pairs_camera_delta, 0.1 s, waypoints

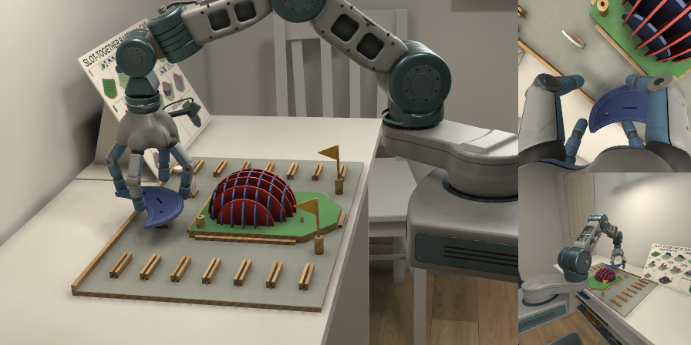R -198 29 1598, 3 90 44, -26 43 -86, 100, tips 0 -59 158, 60 0 158, 0 60 157, -60 0 157. Base. Camera 1426, -5 -93 -36

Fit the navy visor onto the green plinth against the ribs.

position x=+31 y=-39 z=-15 rotation rx=-1.0 ry=+5.2 rz=+3.6 grip=-15 thumb thumb_x=+0 thumb_y=+0 thumb_z=+0 index index_x=-6 index_y=+0 index_z=-1 middle middle_x=+0 middle_y=-6 middle_z=+0 ring ring_x=+0 ring_y=+0 ring_z=+0 | base forward=+0 left=+0 turn_left=+0.0
